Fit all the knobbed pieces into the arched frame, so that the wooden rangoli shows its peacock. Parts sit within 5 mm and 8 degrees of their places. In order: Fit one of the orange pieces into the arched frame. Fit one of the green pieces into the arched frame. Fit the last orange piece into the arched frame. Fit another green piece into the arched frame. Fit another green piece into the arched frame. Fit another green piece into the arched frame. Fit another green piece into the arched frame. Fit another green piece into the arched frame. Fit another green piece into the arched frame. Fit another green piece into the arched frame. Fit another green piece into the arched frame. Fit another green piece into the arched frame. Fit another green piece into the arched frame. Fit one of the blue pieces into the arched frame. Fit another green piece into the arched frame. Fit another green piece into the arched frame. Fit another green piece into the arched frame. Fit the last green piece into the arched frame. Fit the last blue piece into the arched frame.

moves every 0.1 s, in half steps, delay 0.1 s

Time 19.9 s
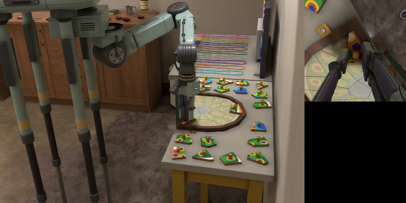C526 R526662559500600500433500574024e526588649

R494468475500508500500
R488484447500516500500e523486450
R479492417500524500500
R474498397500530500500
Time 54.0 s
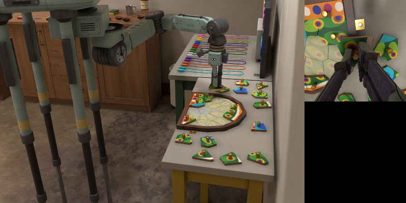C526 R564657612499600500546500589009e502602678

R537502420500550500500
R529508438500540500500
R517520459500526498500
R510526479498514498500e512512489
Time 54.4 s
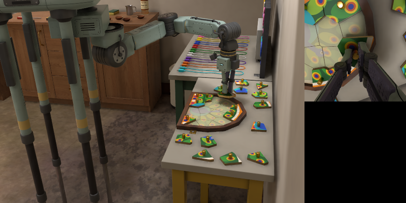C526 R571657596499600501574500567009e516603666

R505524493e503508497
R502514500
R500506500
hold
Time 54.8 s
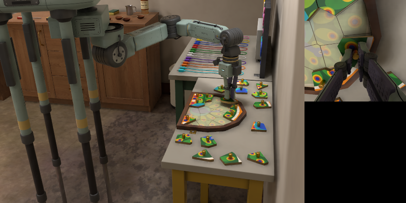C526 R573662593500600500579500562009e518605665

hold
hold
R498502502500494500500
R497504503500490500500
R498508502
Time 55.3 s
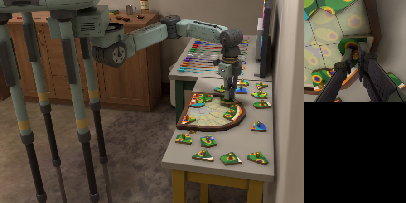C526 R573662593500600500578500563009e518606665

R500510500
R502510500
R502508500
R502508500
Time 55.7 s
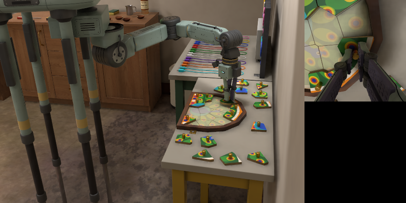C526 R573664593500600500576500565009e518607665

R502506500
R502504502
hold
hold
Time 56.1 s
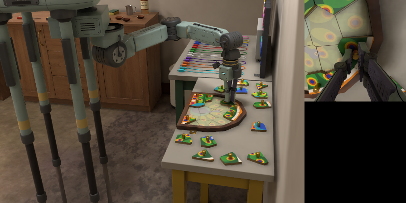C526 R573666593500600500576500565009e518607665

hold
R500500500500500500514
hold
hold
hold
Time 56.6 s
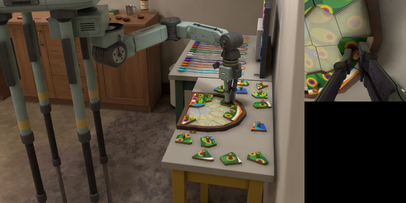C526 R573666593500600500576500565013e518608665

hold
hold
R500486500
R500464500
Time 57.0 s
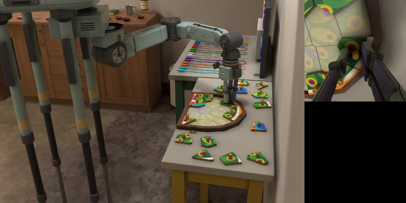C526 R573666593500600500576500565024e518608665

R508456506500494500500
R523466519500486500500e501476496
R546484541500472500500
R572494565500456500500
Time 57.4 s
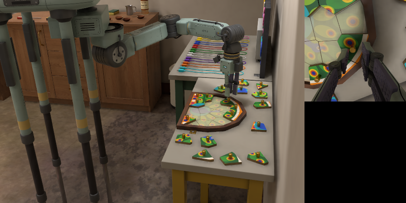C526 R575658595500600500573500569024e518604665

R589500584500444500500
R594500587500440500500e513494485
R601500592502436500500
R599500590502438498500
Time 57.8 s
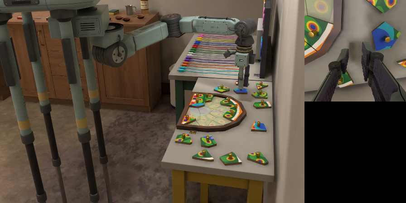C526 R593658611499600499542501591024e519603663

R593504585502442498500
R588510580502446498500
R570516562502458498500
R544520541502472498500
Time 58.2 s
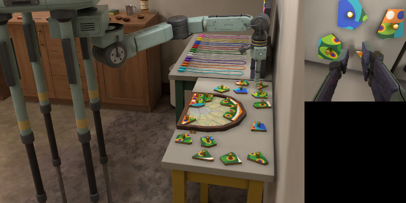C526 R612658629499600499500501600024e526604654

R523516521502486498500
R510508508502494498500
hold
hold
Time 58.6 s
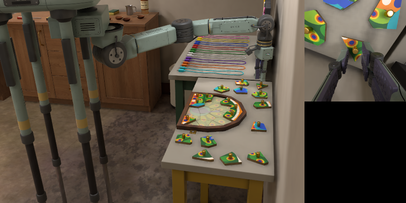C526 R619661635500600499486501599024e530606649

hold
R502514502e503496497
R502528502e502508500
R502530502e504516499
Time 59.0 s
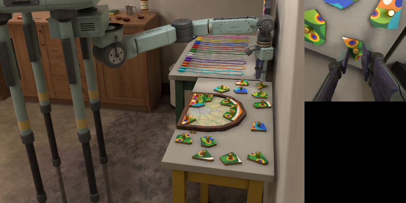C526 R619662635500600500487500599024e530606649

R502524500e502510500
R500514500e498504502
hold
hold
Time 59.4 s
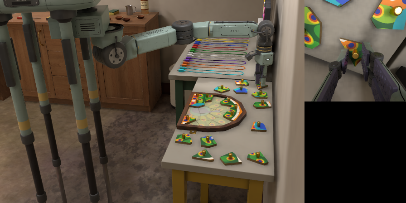C526 R619667635500600500487500599024e530608649

hold
R500500500500500500476
hold
hold
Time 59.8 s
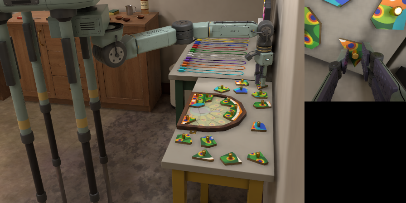C526 R619668635500600500487500599023e530608649

hold
hold
hold
R500496498
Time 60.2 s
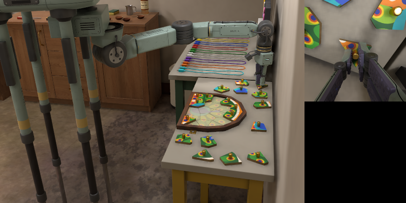C526 R619667635500600500487500599010e530608649

R500476498
R495454495
R477448479500506500500
R455458457500512500500
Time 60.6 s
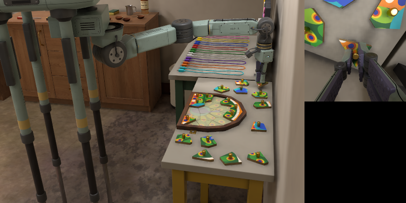C526 R619663635500600500487500599010e529606649

R432476436500520502500e469482544
R416492419500524502500e467488544
R406500411498526502500e470496540
R403500407498528502500e476498530
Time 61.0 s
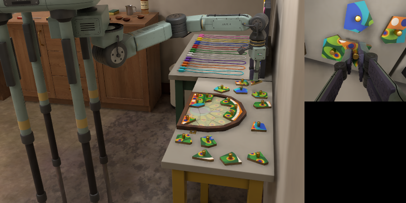C526 R606657622501600501499499600010e523602658

R403500407498528502500e482498521
R402502405498528502500e489498513
R403500407498526502500e495498505
R403500407498526502500e502496498
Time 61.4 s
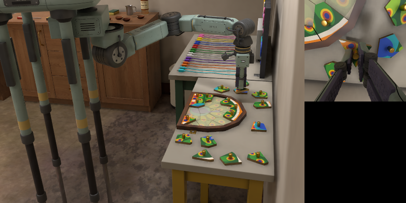C526 R586657603501600501519499598010e518601663

R405502407498528502500
R405502407498528502500
R402502405498528502500
R403500407500526502500e527492465
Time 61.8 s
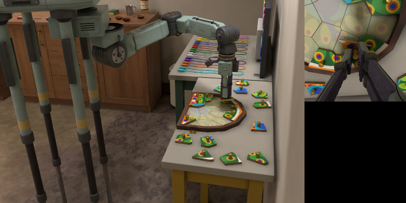C526 R565657584501600500538500592010e520601662

R400500406500528502500e532488454
R403500407498528500500e535494447
R412502413498524500500e536496442
R421504424498522502500e534496441
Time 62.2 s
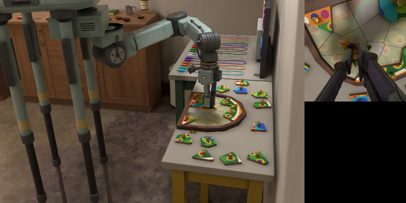C526 R545657565501600501556499583010e526599653

R444514445498516502500
R468524468498510500500
R487524487
R495518495
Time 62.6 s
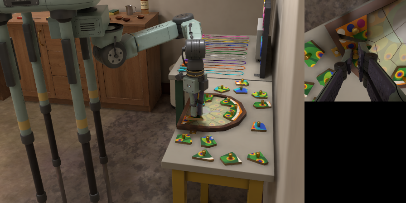C526 R533659553500600500565500576010e532600643

R500510500
hold
hold
hold
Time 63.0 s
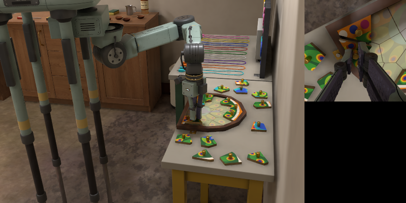C526 R532662552500600499565500576010e532601643

R500500500502502500500
R500502500502508500500
R500506500500508500500
R500510500
R498510500
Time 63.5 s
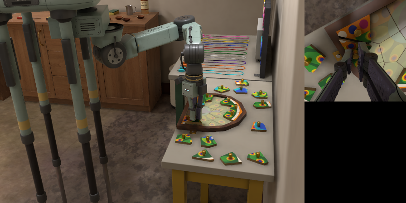C526 R532663552500600500568500573010e532602643

R498508500
R498508500
R498508500
hold
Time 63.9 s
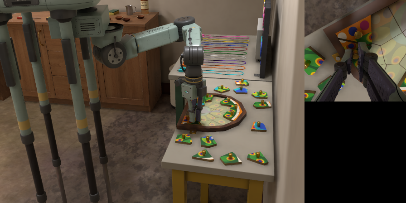C526 R532665552500600500568500573010e532603643

hold
R500500500
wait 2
R500500500500502502514
hold
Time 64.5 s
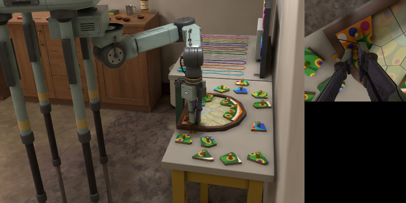C526 R532665552500600500569500573010e532603643

R500500500500500500500
hold
hold
hold
R500488500
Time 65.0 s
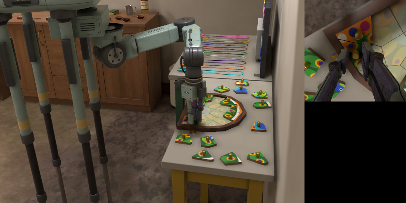C526 R532665552500600500569500573024e532603643

R500466500
R493458487500494500500e503472485
R481468463500482500500e512468462
R467486430500464500500
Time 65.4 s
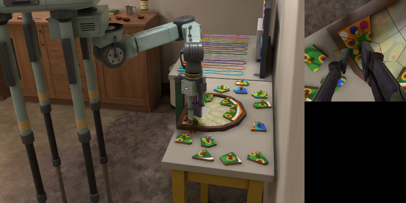C526 R531660552500600500568500574024e532600642

R452504398500448500500
R450514397500448500500
R465518428500464500500
R483514463498480500500e507498457
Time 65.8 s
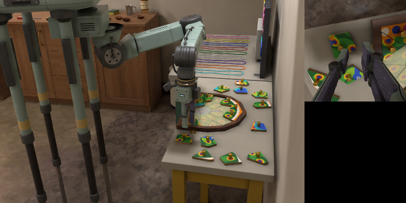C526 R522659533500600501541499591024e538597622

R493508485498492500500
hold
hold
hold
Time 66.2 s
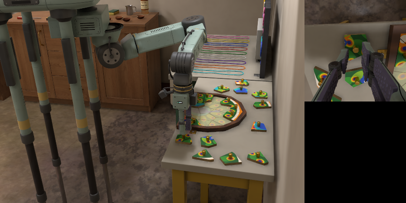C526 R520661528500600500533500594024e539596616

R500514502
R500528502
R500530500
R500524500
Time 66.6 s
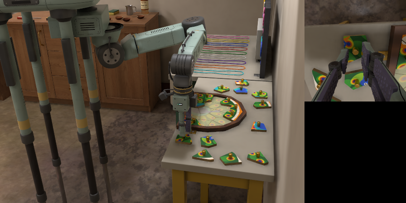C526 R520665529500600500533500594024e540599617

R500514500
hold
R500500500
hold
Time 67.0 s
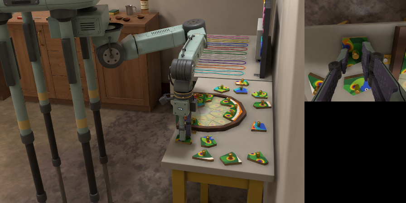C526 R520668528500600500533500594024e540600616

R500500500500500500476
R500500500
hold
hold
hold
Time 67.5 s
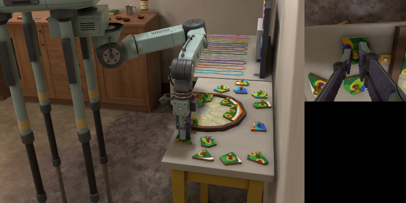C526 R520668528500600500533500594010e540600616

hold
R500496500
R500474502
R505452505e494472508
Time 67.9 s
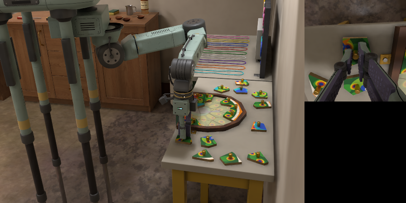C526 R520667528500600500533500594010e540600616

R519450520500506500500
R536460541500510500500
R556476563500516500500
R570490580500520500500
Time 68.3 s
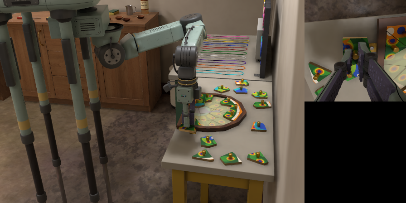C526 R525657535500600500538500593010e538595622

R575500587502522500500e473512588
R578500591502524500500e468508583
R575500587502524500500e468508573
R575500585500522500500e467514569
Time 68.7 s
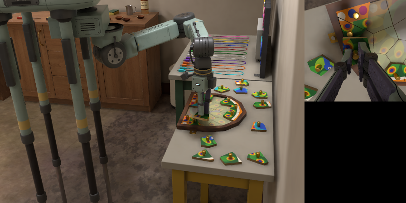C526 R541657553499600500553501585010e532598641

R575500587502522498500e467512561
R575500587502522498500e469514552
R572502582502522500500e471512546
R564504572500520500500e477510534
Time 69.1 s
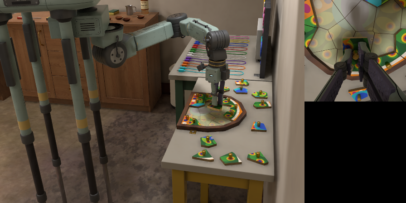C526 R558657572500600500566500575010e525601655

R542514550502514500500
R523524530502508498500
R511526512
R502520502
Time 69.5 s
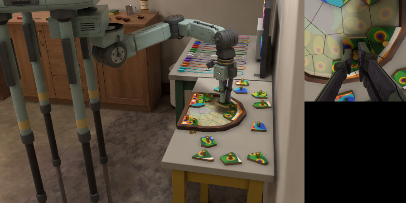C526 R566660581500600500572500569010e522604660

R500510498
hold
hold
R500500500
R500504500500496500500
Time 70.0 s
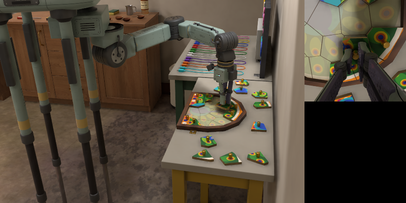C526 R566662581500600500572500569010e522605660

R500506500500494500500
R500508500
R500510500
R500510500
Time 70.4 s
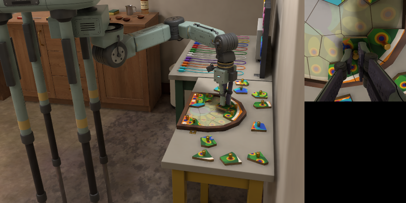C526 R566664581500600500571500571010e522606660

R500508500
R502508500
R502506500
R502504500
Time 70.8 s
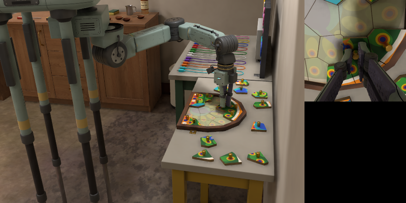C526 R566665581500600500571500571010e522607660

hold
hold
R500500502500500500514
hold
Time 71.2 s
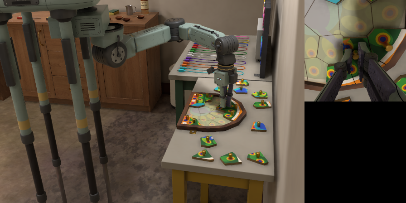C526 R566666581500600500571500571010e522607660

R500500500
hold
hold
hold
R500488500
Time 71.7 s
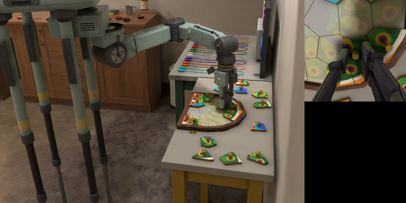C526 R566666581500600500571500571024e522607660

R500464500e500478498
R509456502500496500500e501474496
R526466504500488500500e504478491
R553482508500476500500e512486481
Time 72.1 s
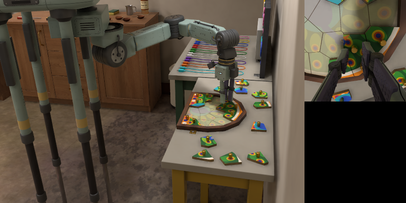C526 R569658582500600500568500574024e522603659

R583494512500462500500e522498470
R604500515500452500500e529500458
R613502517500448500500e530496452
R611504518500450500500
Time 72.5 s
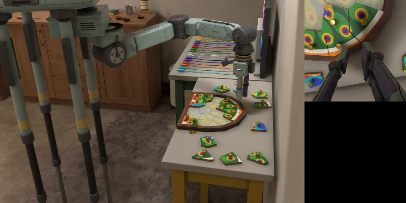C526 R589658585499600500541500591024e528602651

R604508517500452498500
R581516512500462498500
R555520508502474498500
R530516503502486498500
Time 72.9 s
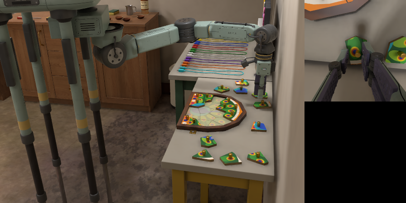C526 R605660587499600500516501599024e533604642

R511508502
R502502502
hold
hold
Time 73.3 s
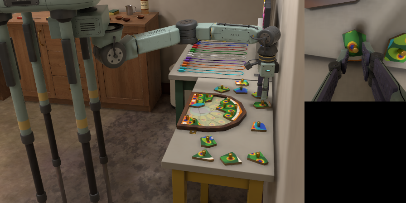C526 R607661588499600500512500599024e534605640

R500516500
R500530500e497508505
R498532500
R500524500
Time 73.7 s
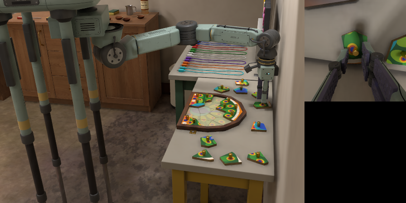C526 R607665588500600500512500599024e534606640

R500514500
hold
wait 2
R500500500500500500476
hold
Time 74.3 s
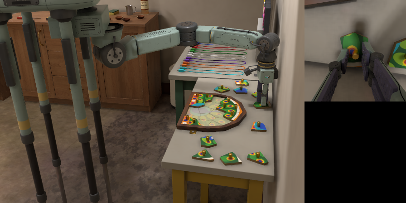C526 R607668588500600500512500599024e534608640

hold
hold
hold
hold
hold
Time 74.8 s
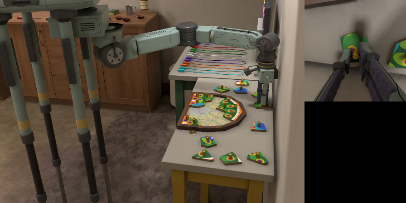C526 R607668588500600500512500599011e534608640

hold
hold
hold
R498486498
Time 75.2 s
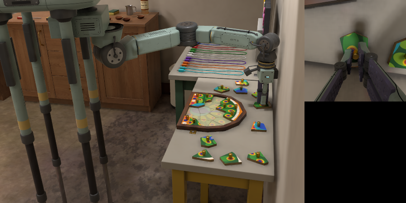C526 R607668588500600500512500599010e534608640

R498462498
R488448491500508500500
R468450479500518500500
R442466462500532500500e488476519
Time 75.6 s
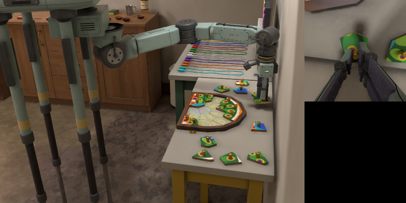C526 R605660586500600500516500599010e534605640

R420484447500544500500
R406496439500550500500
R401500435500554502500
R403500436500554502500e498498502
